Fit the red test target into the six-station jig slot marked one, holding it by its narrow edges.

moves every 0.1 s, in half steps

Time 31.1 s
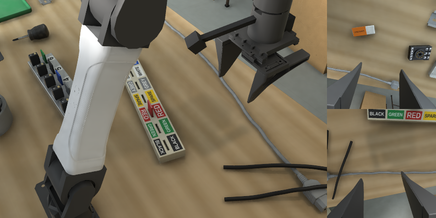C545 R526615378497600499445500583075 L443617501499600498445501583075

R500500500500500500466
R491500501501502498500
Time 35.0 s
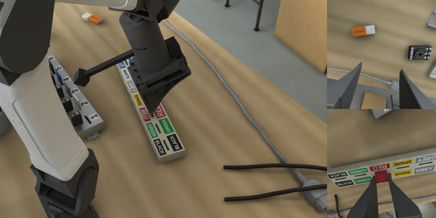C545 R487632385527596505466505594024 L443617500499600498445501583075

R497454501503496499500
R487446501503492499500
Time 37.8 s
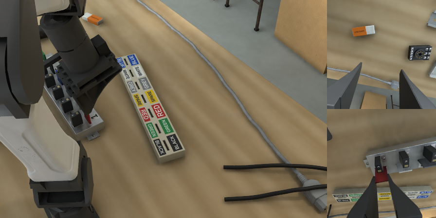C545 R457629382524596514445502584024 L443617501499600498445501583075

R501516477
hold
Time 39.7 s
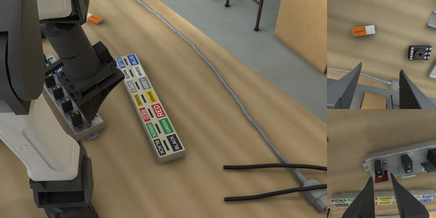C545 R457633382524596514445502584036 L443617501499600498445501583075

hold
R501500492
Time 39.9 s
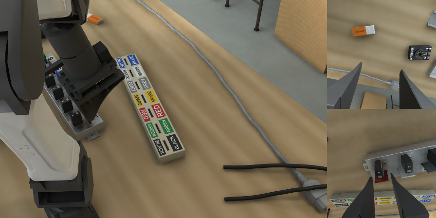C545 R457633382524596514445502584036 L443617501499600498445501583075

R501488492
R502464494
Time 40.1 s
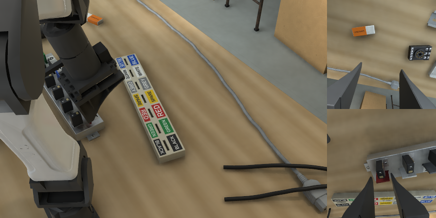C545 R457633381524596512445503584036 L443617501499600498445501583075

R502434501
R499412506
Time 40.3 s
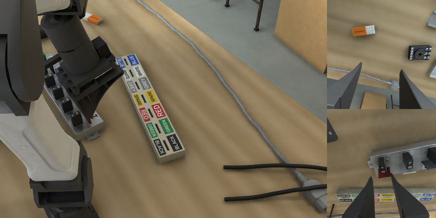C545 R457627380524597511445504584036 L443617501499600498445501583075

R500404504
R499414502
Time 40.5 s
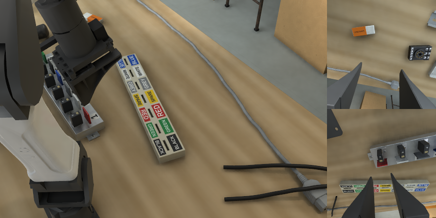C545 R457619381524596512445503584036 L443617501499600498445501583075

R499436502
R500462500
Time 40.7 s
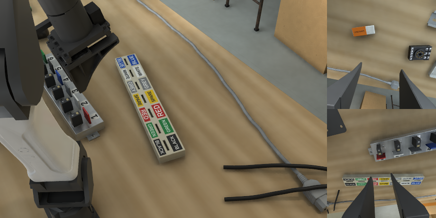C545 R457613381524596512445503584036 L443617501499600498445501583075

R500482500
hold
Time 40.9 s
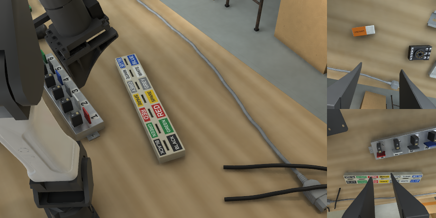C545 R457610381524596512445503584036 L443617501499600498445501583075

hold
hold
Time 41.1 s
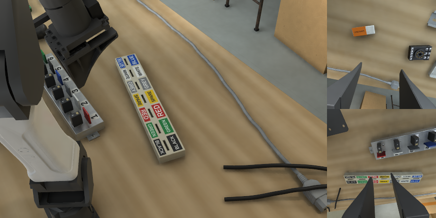C545 R457610381524596512445503584036 L443617501499600498445501583075

hold
hold
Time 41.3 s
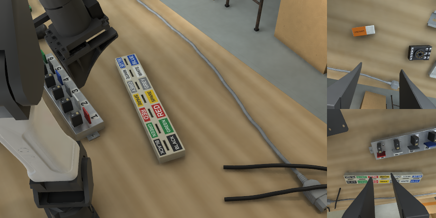C545 R457610381524596512445503584036 L443617501499600498445501583075

hold
hold
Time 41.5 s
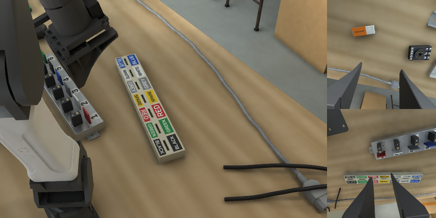C545 R457610381524596512445503584036 L443617501499600498445501583075

hold
hold
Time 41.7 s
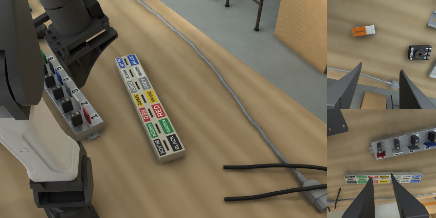C545 R457610381524596512445503584036 L443617501499600498445501583075

hold
hold
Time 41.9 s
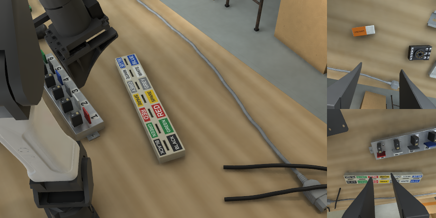C545 R457610381524596512445503584036 L443617501499600498445501583075

done
